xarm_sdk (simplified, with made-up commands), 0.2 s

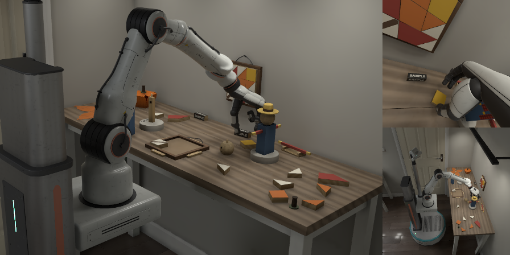R 738 19 871, 4 0 -100, 89 -46 3, 62, tips 21 25 177, 34 108 179, 9 108 178, -14 57 93, -30 55 84. Base. Camera -748 -1154 1499, 67 67 -32, 71 -70 3
arm.set_servo_cartesian([737.9, 19.2, 871.4, 178.2, -1.2, 62.6])
arm.set_gripper_position(388)
arm.move_thumb(21.2, 24.9, 176.7)
arm.move_index(34.1, 108.3, 178.5)
arm.move_middle(8.5, 108.5, 178.5)
arm.move_ring(-13.7, 57.0, 93.4)
arm.move_little(-30.3, 55.1, 84.4)
base.move(0.0, 0.0, 0.0)

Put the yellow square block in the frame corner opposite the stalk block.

arm.set_servo_cartesian([738.8, 14.0, 861.9, 179.8, 0.1, 62.6])
arm.set_gripper_position(387)
arm.move_thumb(20.8, 24.5, 176.7)
arm.move_little(-30.0, 54.9, 84.0)
